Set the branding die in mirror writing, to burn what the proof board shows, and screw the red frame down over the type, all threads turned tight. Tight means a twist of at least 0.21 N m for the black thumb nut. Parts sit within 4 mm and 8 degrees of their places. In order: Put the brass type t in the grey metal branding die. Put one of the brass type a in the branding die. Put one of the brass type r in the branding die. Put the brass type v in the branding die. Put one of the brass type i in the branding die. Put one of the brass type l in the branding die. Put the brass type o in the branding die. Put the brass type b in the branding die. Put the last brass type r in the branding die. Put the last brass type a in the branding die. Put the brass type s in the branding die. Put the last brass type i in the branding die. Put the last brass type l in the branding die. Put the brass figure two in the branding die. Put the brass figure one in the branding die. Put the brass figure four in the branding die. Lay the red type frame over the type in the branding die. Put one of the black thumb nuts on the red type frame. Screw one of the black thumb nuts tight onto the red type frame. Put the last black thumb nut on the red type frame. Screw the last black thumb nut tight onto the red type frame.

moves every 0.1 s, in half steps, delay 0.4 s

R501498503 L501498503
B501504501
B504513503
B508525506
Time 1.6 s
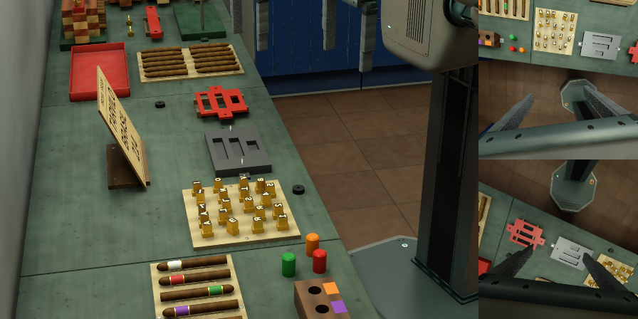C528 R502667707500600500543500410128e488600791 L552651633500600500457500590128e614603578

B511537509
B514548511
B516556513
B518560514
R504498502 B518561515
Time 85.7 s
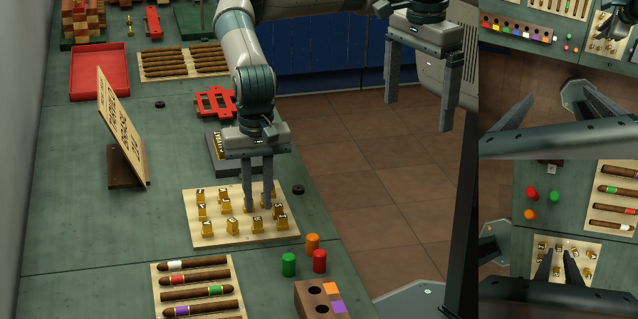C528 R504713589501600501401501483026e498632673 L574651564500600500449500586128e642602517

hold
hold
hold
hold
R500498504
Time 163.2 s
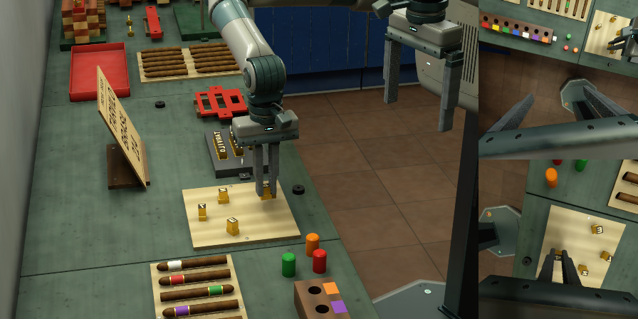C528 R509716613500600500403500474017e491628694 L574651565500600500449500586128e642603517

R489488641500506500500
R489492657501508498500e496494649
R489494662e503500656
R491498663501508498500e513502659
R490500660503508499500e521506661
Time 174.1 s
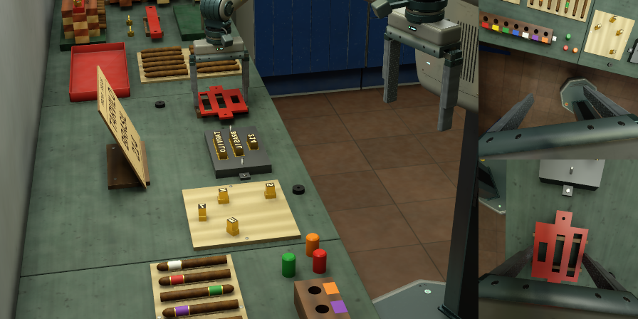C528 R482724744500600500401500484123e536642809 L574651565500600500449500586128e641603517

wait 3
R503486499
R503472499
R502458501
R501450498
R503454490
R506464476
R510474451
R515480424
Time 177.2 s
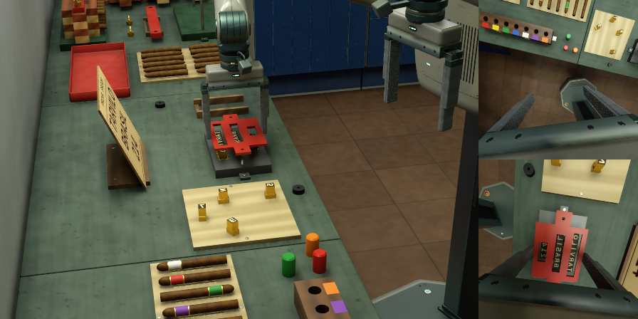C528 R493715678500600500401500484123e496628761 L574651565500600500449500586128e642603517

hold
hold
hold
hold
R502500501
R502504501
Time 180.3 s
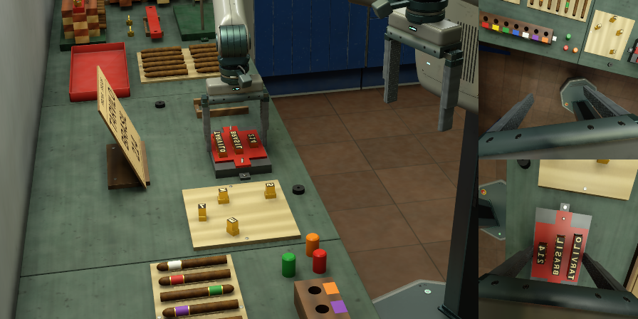C528 R493723678500600500401500484123e496631759 L574651565500600500449500586128e642603517

R502454501
R501452503500500500460
R493460512500500500460
R483468527500500500460
R464478555500500500460e522494543
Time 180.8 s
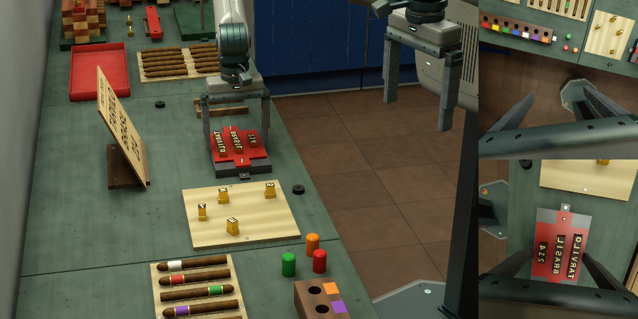C528 R493722678500600500401500483128e496630760 L574651565500600500449500586128e642603517

R444484584500498500460e533502565
R420490616500498500484e545510585
R404494639500496500500e554518594
R392496656e558520592
R389498663502496501500e556518582
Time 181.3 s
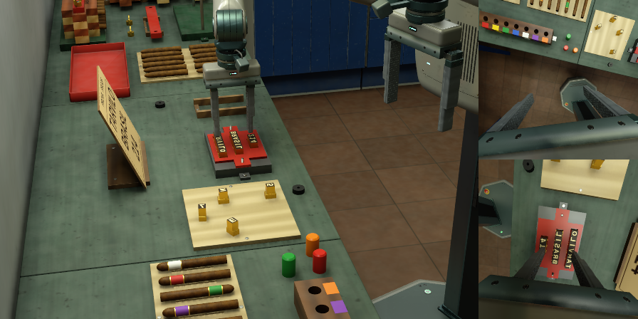C528 R490714681500600500401500483053e498628764 L574651565500600500449500586128e642603517

R388500665501496503500
R388500665501494503500
R388502665
R389504663502496501500
R398508650502496501500
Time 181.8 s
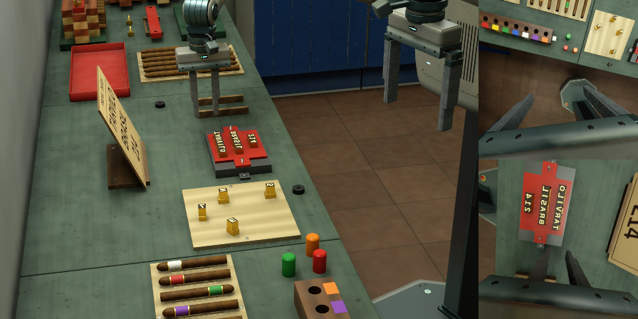C528 R471713707501600499402500481037e508630782 L574651565500600500449500586128e642603517

R413510630e500504500
R434512599e493498492
R455514569503498504500
R473524538
R486532518
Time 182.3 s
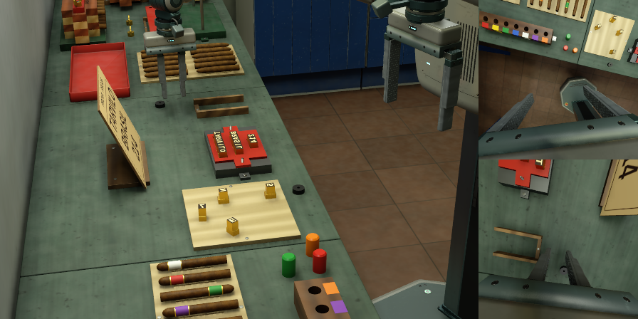C528 R449714738501600499402500478037e515634791 L574651565500600500449500586128e642603517

R496534507
R502528501
R503516499
hold
hold
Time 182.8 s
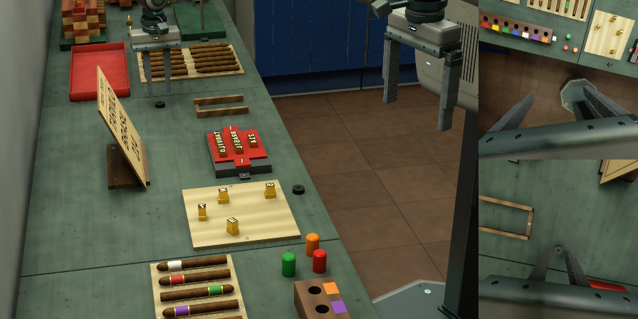C528 R439719752500600499403500477037e514635790 L574651565500600500449500586128e642603517

hold
R501498498
hold
R503498499
R503506499
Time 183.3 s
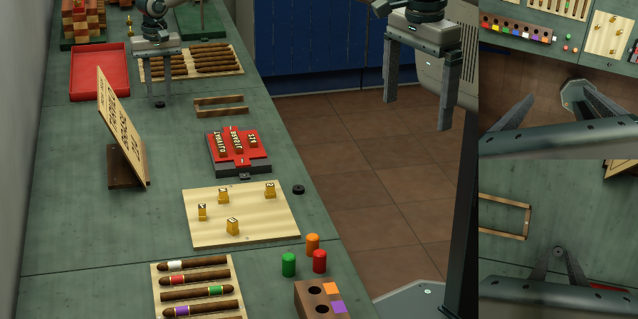C528 R439723752500600500403499476037e514636790 L574651565500600500449500586128e642603517

R504514500
R502522501
R502526501
R503522499
R503516499
R503508499
hold
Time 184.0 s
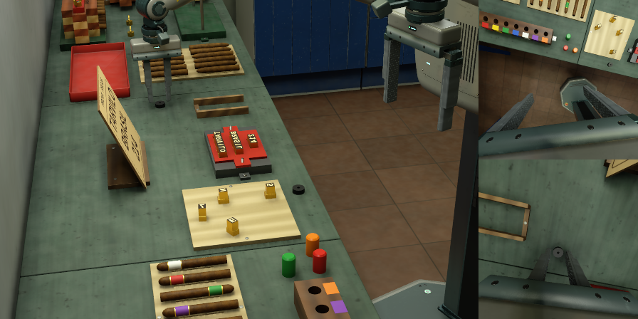C528 R439725752500600500403499476037e514636790 L574651565500600500449500586128e642603517

hold
R503498499500500500462
hold
hold
hold
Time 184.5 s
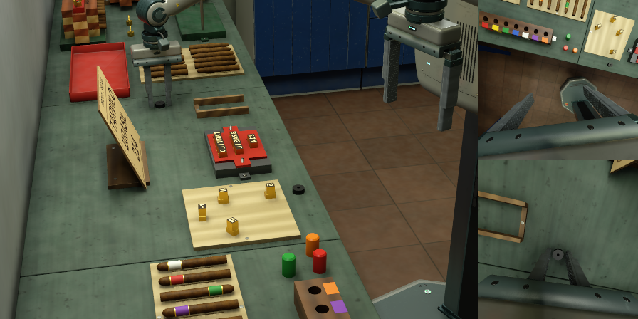C528 R439728752500600500403500476037e513637789 L574651565500600500449500586128e642603517

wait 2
R503478499
R503458499
R503434499
R504424497
R512434490
R524452476
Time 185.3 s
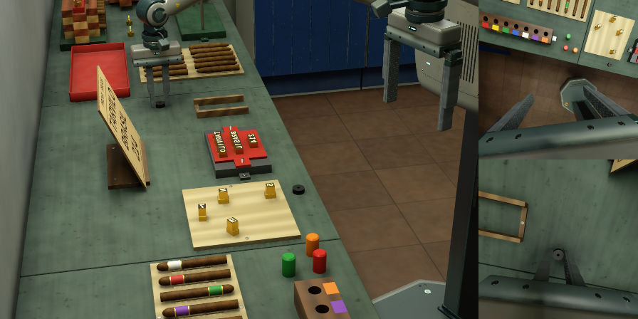C528 R439728752500600500403500476026e513637789 L574651565500600500449500586128e642603517

R547470455
R569478430
R595482401e510494510
R614484379e502490501
R625486367e493488492
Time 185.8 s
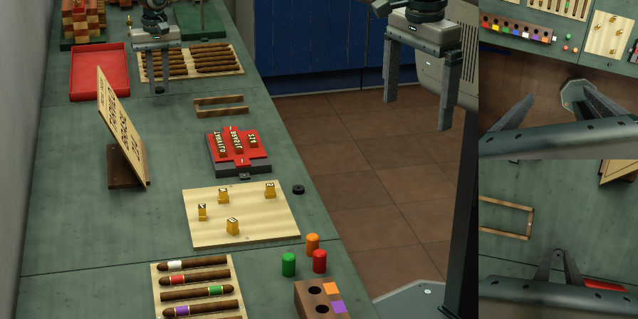C528 R440717751500600500403499477026e515635791 L574651565500600500449500586128e642603517

R632490362e484488483
R634494358e473486470
R633496360e463484458
R624500373e457482448
R609502388
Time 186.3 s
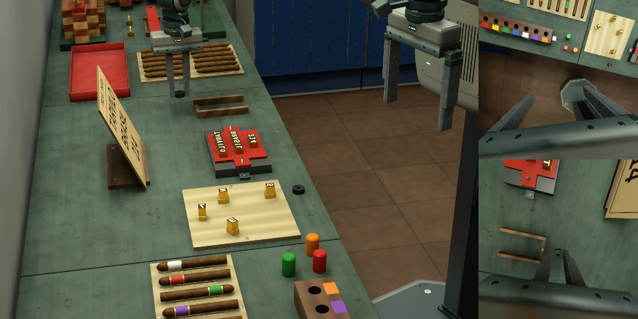C528 R457713732499600500403499477026e517634793 L574651565500600500449500586128e642603517

R585508416
R560512442
R534518466
R517520484
R508518493
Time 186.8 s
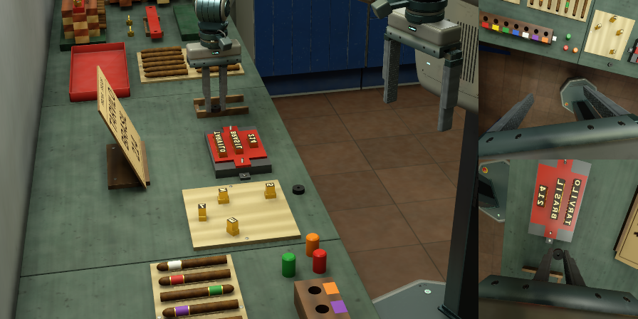C528 R481713707499600500403499476026e511631786 L574651565500600500449500586128e641603517

R504514497
R503510499
hold
hold
R502500501
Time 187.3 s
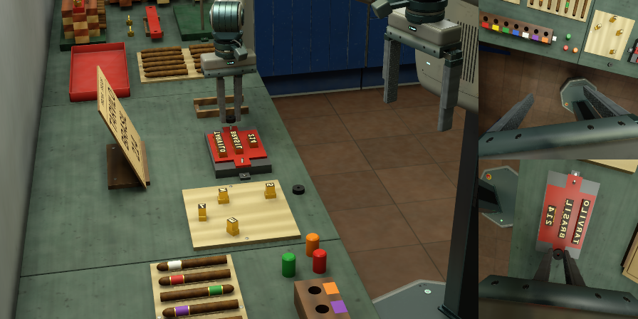C528 R489716699500600500403500477026e507631781 L574651565500600500449500586128e642603517

hold
hold
hold
R502500501
R502504501
R502506501
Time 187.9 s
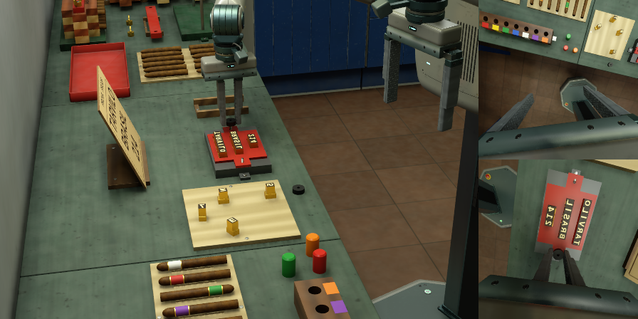C528 R489718699500600500403500477026e507632781 L574651565500600500449500586128e642603517

R502506501
R503506499
R503506499
R503506499
R502506501
R502504501
R502504501
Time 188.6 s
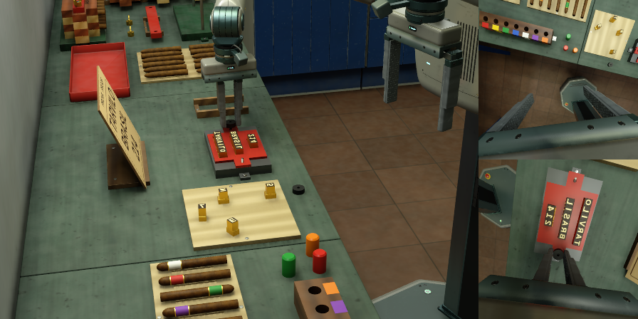C528 R489719699500600500403500477026e507632781 L574651565500600500449500586128e642603517

hold
hold
R503500499500544500500
R503500499500588500500e497496494
R503500499500626500500
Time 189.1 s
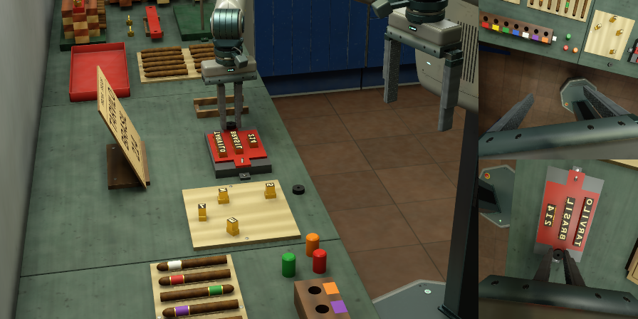C528 R489720699500600500403500476025e507633780 L574651565500600500449500586128e642603517

R503500499500642500500
R503500499500648500500
R503500499500650500500e495502493
R503500499500650500500
R504498500500650500500
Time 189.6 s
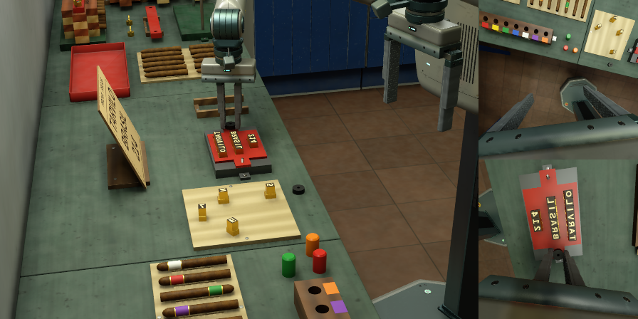C528 R489720699500600500402500520025e507632780 L574651565500600500449500586128e641603517

R504498500500650500500e498500499
R505498498500652500500
R505498498500652500500
R505498498500652500500e498500499
R505498498500650500500
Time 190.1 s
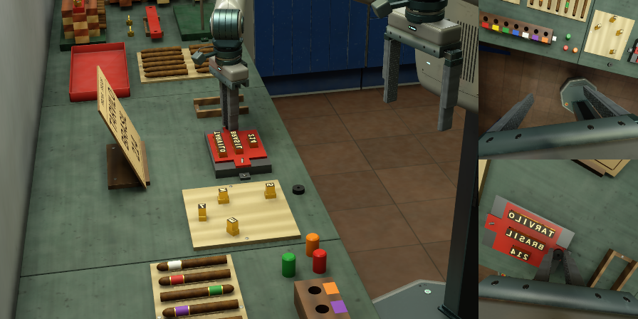C528 R489721700499600501464499593025e506633780 L574651565500600500449500586128e641602517

R505498498500650500500
R506498497500650500500e498500499
R505498496500644500500
R505498496500606500500
R505498496500562500500
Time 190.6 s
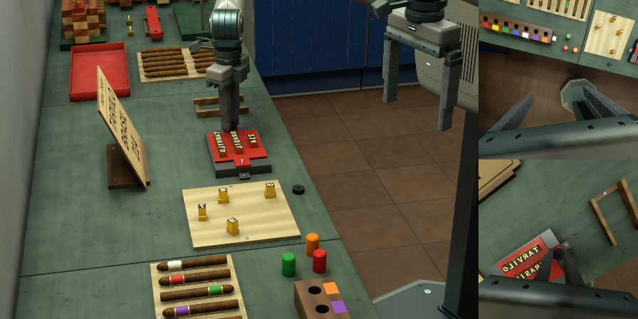C528 R489721700500600501560499580025e507633780 L574651565500600500449500586128e642603517

hold
hold
hold
hold
R505498496498500499510
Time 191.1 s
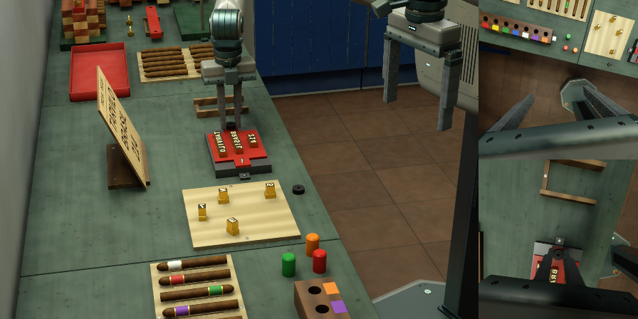C528 R489721700500600501598500518025e507634780 L574651565500600500449500586128e641603517

hold
hold
hold
R502498501500494500500
R502498501500456500500
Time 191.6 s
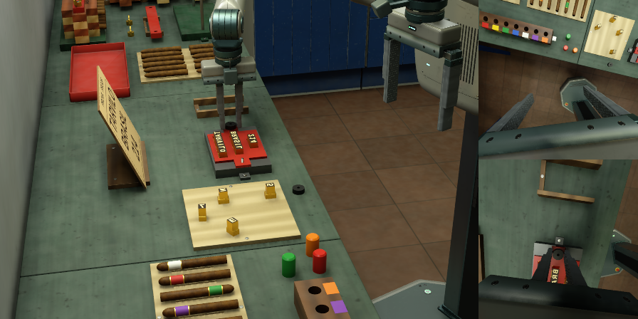C528 R489721700500600500599500515035e507634780 L574651565500600500449500586128e641603517

R502498501500410500500e495494493
R503498499500374500500
R501498498499358502500
R503500499499352502500
R502498501500348500500e497496494
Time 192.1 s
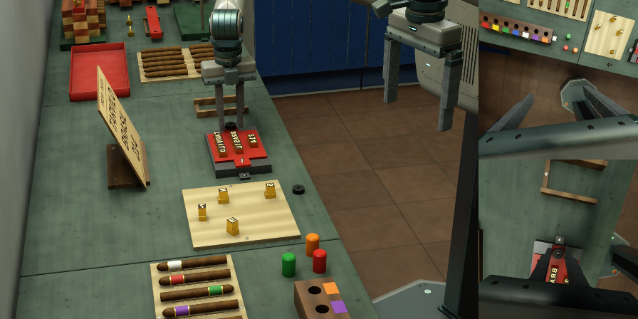C528 R489721699501600500597499526035e507634780 L574651565500600500449500586128e642603517

R502498501500348500500
R502496501500348500500
R502498501500348500500e500496500
R502498501500348500500
R502498501500348500500
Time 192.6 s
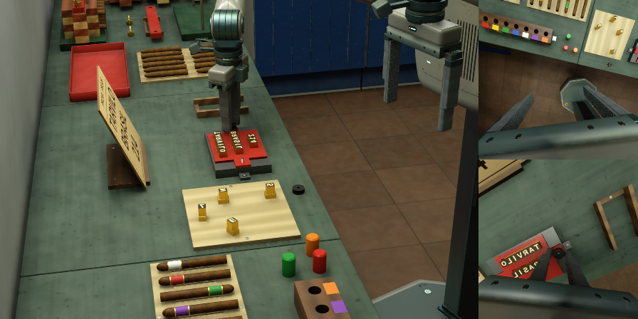C528 R489721699500600501534499594035e506634780 L574651565500600500449500586128e642602517

R503496499500348500500e497496496
R503498499500348500500
R503498499500348500500
R503500499500348500500e497496496
R502498501500348500500
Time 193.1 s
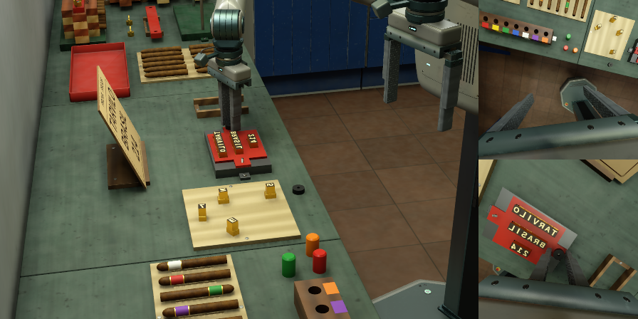C528 R489721699500600501437499578035e506633780 L574651565500600500449500586128e642603517

R502498501498348499500
R502498501500346500500e499494497
R502498501500348500500
R503498499500348500500
R503496499500348500500
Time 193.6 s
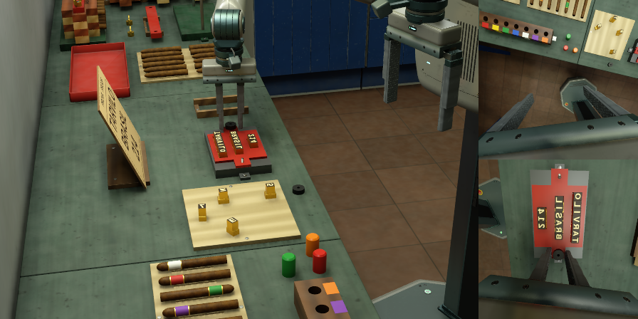C528 R489721699499600500401499487035e506632780 L574651565500600500449500586128e642602517

R503498499500348500500e497498496
R502498501500348500500
R502498501500348500500
R502498501500346500500e497494494
R502498501500346500500
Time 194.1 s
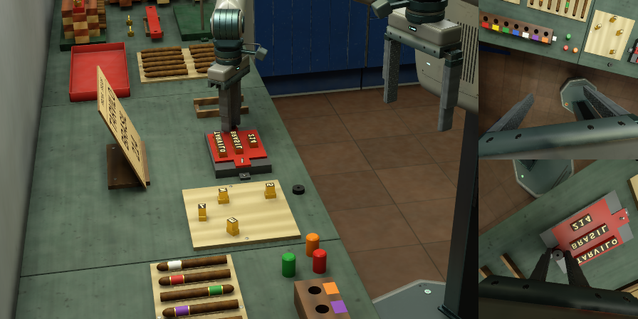C528 R489721699500600500460500408035e507632780 L574651565500600500449500586128e642603517

R502498501500348500500
R502498501500356500500
R503498499500394500500e495496493
R503498499500438500500
hold
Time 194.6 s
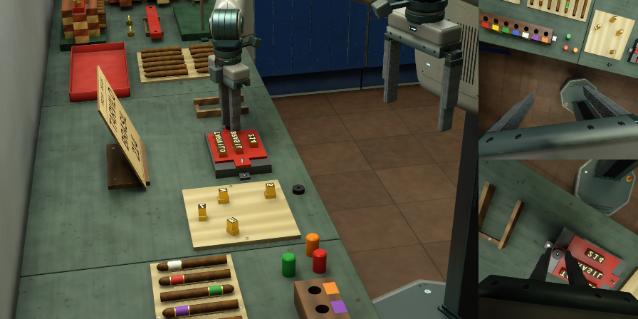C528 R489721699501600499559499419035e507632780 L574651565500600500449500586128e642603517

R502498501500490500465
hold
hold
hold
hold
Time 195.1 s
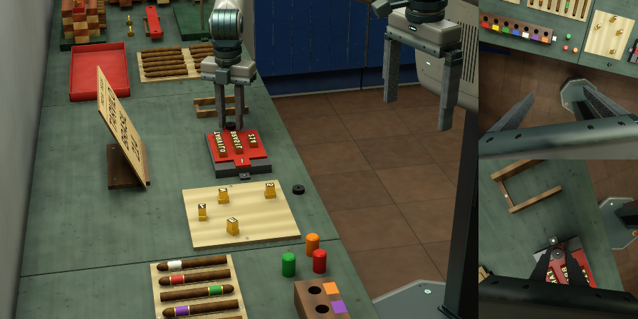C528 R489721699501600500593499463035e506631780 L574651565500600500449500586128e642603517

hold
R504498500500546500500
R504498500500592500500
R504498500500630500500e500502500
R504498500500646500500
R505498498500652500500
R505498498500652500500e497498496
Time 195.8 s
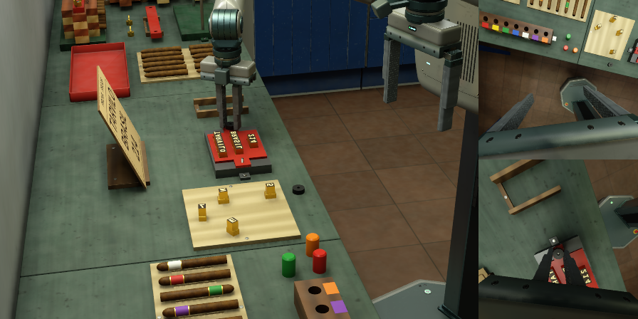C528 R489721699501600500589499455026e506631780 L574651565500600500449500586128e642603517

R505498498500654500500
R505498498500654500500
R505498498500654500500
R506498497500654500500e495500493
R506498497500654500500
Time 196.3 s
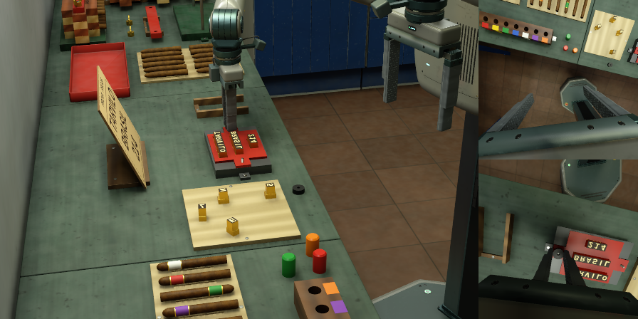C528 R489721700500600499514499401026e507632780 L574650565500600500449500586128e642603517

R505498496498654499500
R505498496498654499500e497500496
R505498496498654499500
R505498496498654499500
R503498495498654499500e498500499
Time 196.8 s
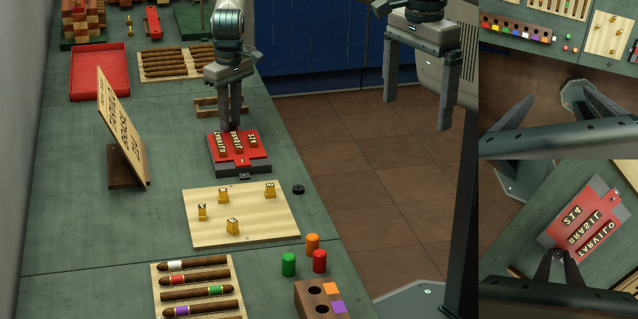C528 R489721700499600500422499437026e507632780 L574651565500600500449500586128e642602517

R503498495497654501500
R503498495499654502500
R503498495499654502500e495500493
R502498496499654502500
R502498496499654502500
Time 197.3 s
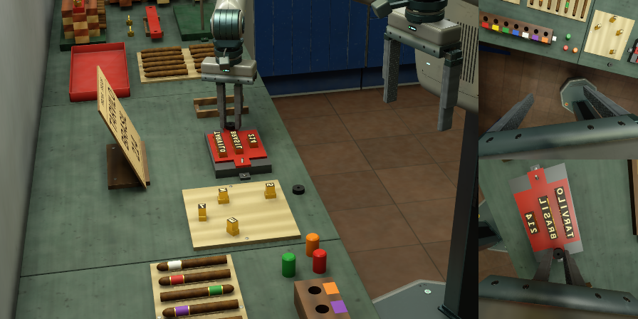C528 R489721700500600501406499534026e507633780 L574651565500600500449500586128e642603517

R502498496499654502500e497500494
R502498496499654502500
R501498498499654502500
R501498498500654500500e497500494
R501498498500654500500
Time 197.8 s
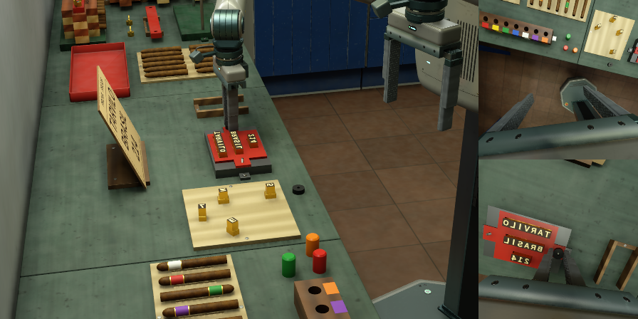C528 R489721700500600501481499598026e506633780 L574651565500600500449500586128e642602517

R501498498500654500500
R501498498500646500500
R503498499500608500500
hold
hold
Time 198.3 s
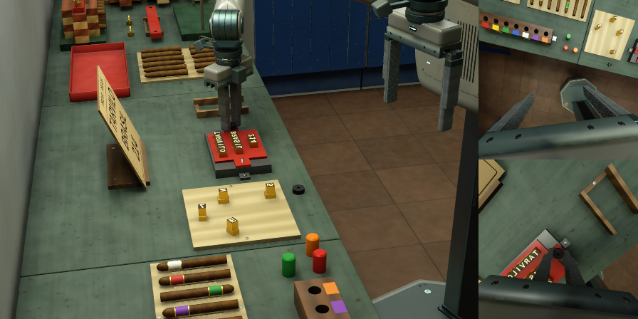C528 R489721699500600500574499567026e506633780 L574651565500600500449500586128e642602517

R503498499500510500500
hold
hold
hold
R503498499500500500510
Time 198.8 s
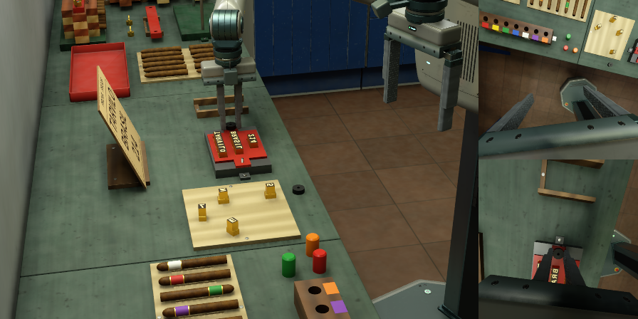C528 R489721699501600500599499516026e507634780 L574651565500600500449500586128e642602517

R503498499500500500508
R502498501500492500500e496492491
R502498501500454500500
R502496501500410500500
R502496501500374500500
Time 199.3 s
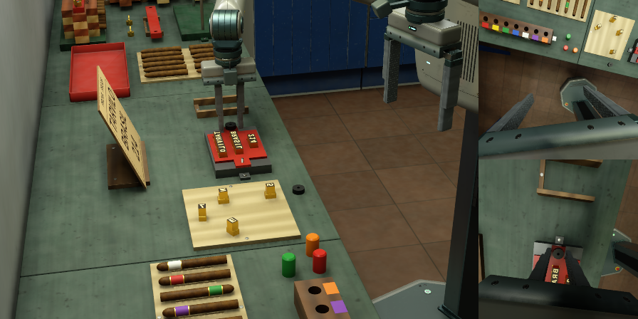C528 R489721699501600500599499515036e507634780 L574651565500600500449500586128e642602517

R502498501500358500500e498496499
R502498501499352502500
R503498499499348502500
R502498501500348500500e498496499
R502498501500348500500
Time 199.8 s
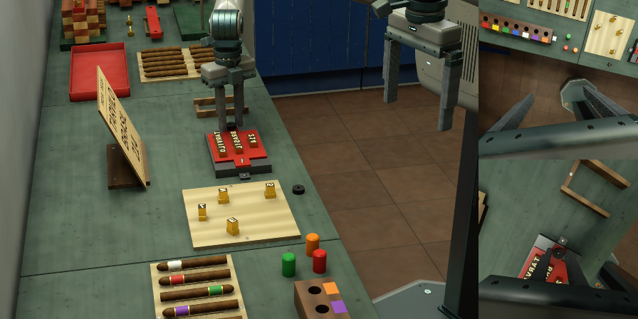C528 R489721699501600500582499558034e506634780 L574651565500600500449500586128e642602517

R502498501500348500500
R503498499500348500500e498496499
R503498499500348500500
R503498499500348500500
R503498499500348500500e497494496
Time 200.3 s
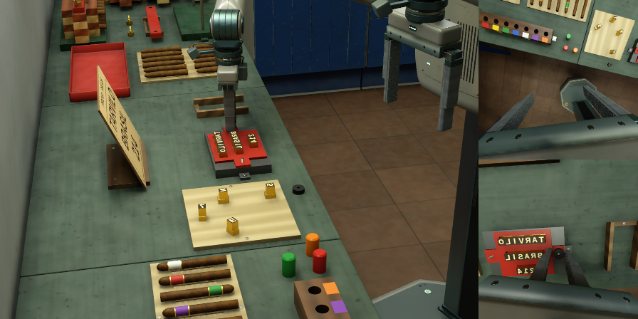C528 R489721699500600500494500600034e506633780 L574651565500600500449500586128e642603517

R502498501500348500500
R502498501500348500500
R502498501500348500500e499496497
R502498501500346500500
R503498499500346500500
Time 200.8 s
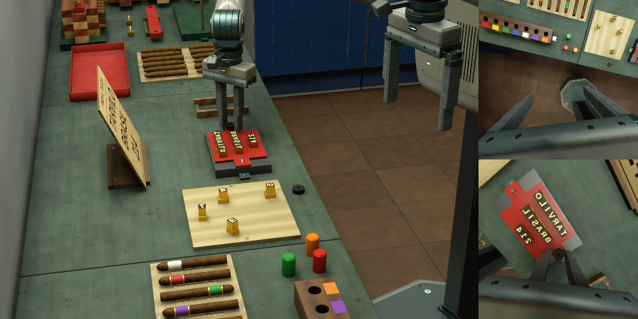C528 R489721699500600500411500546034e506633780 L574651565500600500449500586128e642603517

R501496498498348499500e497496494
R503498499500348500500
R502498501500348500500
R502500501500348500500e497496496
R502498501500348500500
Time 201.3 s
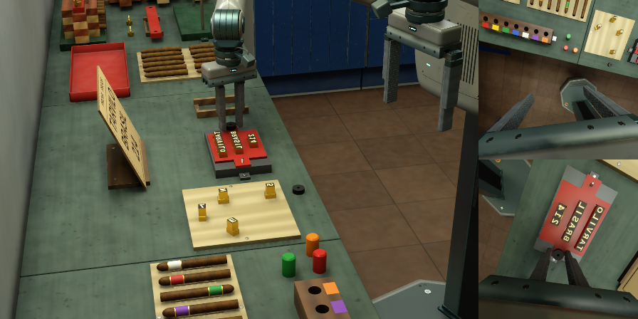C528 R489721699500600500415500448034e507633780 L574651565500600500449500586128e642603517

R502498501500348500500
R503496499500348500500e497496494
R502498501500348500500
R502498501500348500500
R502498501500354500500e495496493
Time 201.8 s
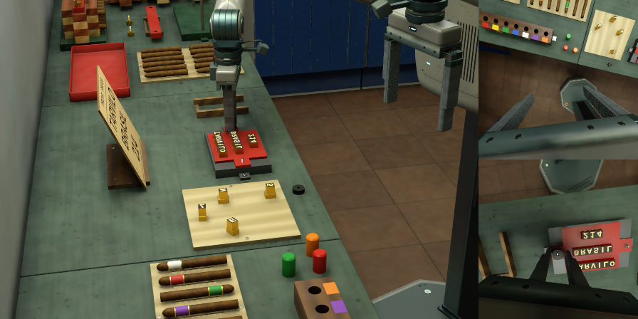C528 R489721699500600499501499400034e507632780 L574651565500600500449500586128e642603517

R502498501500392500500
hold
hold
R503498499500492500465
hold
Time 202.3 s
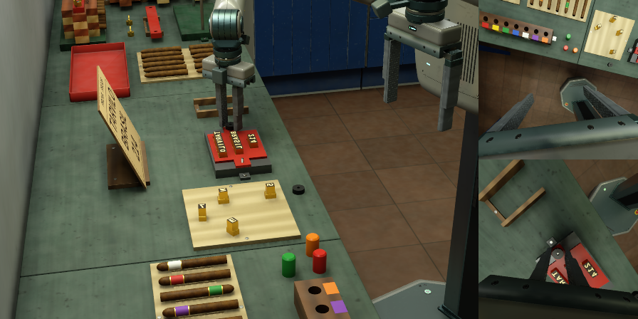C528 R489721699501600500585499447034e507632780 L574651565500600500449500586128e642603517

hold
hold
hold
hold
R504498500500544500500
R504498500500590500500
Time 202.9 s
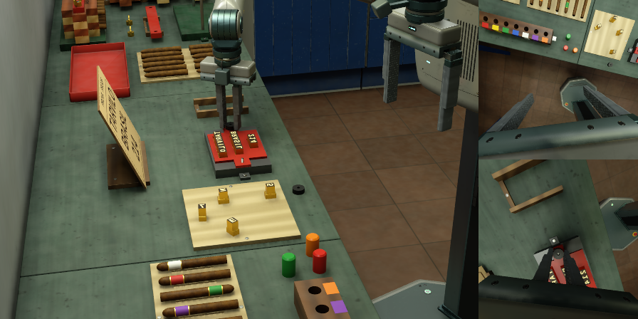C528 R489721699501600500593499463026e506631780 L574651565500600500449500586128e642602517

R504498500500630500500e499500497
R504498500500646500500
R505498498500652500500
R505498498500654500500
R505498498500654500500e497500494
R505498498500654500500
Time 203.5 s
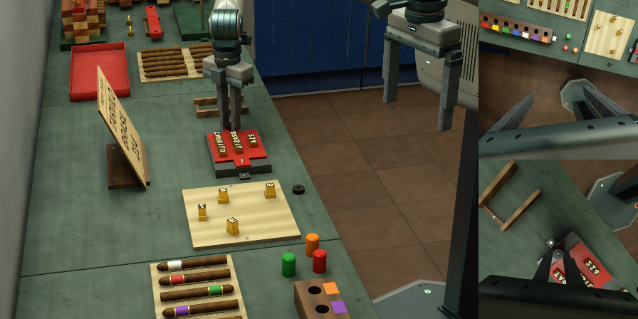C528 R489721699501600500568499427026e507632780 L574651565500600500449500586128e642602517

R505498498500654500500
R505498496500654500500e495498493
R505498496500654500500
R505498496498654499500
R505498496498654499500
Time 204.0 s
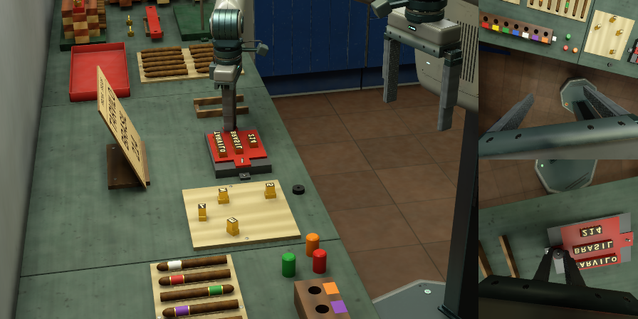C528 R489721700500600500473500404026e507632780 L574651565500600500449500586128e642602517

R505498496498654499500e497500494
R505498496498654499500
R503498495498654499500
R503498495497654501500
R503498495499654502500e496500495
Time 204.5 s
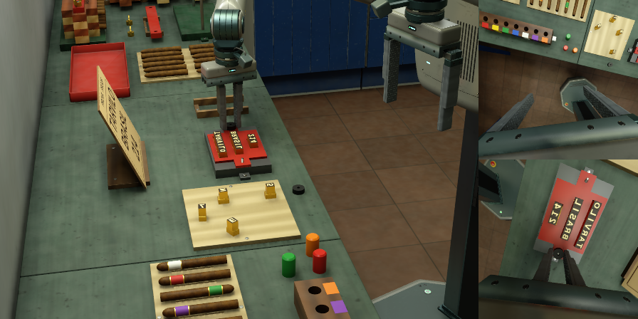C528 R489721700499600500404500473026e507633780 L574651565500600500449500586128e641602517

R502498496499654502500
R502498496499654502500
R502498496499654502500e497500494
R502498496499656502500
R502498496499656502500
